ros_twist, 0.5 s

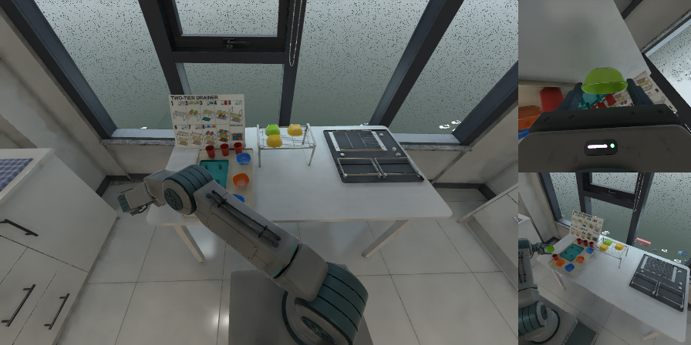R 560 535 68, 72 -13 -68, 52 75 41, 81. Base. Camera 2 146 791, 66 -4 -75, -6 -100 0

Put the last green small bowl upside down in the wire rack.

twist: {linear: {x: 0.013, y: 0.009, z: 0.013}, angular: {x: 1.18, y: -0.28, z: -0.88}}
gripper: {position: 0.078}
cmd_vel: {linear: {x: 0.000, y: 0.000}, angular: {z: 0.000}}
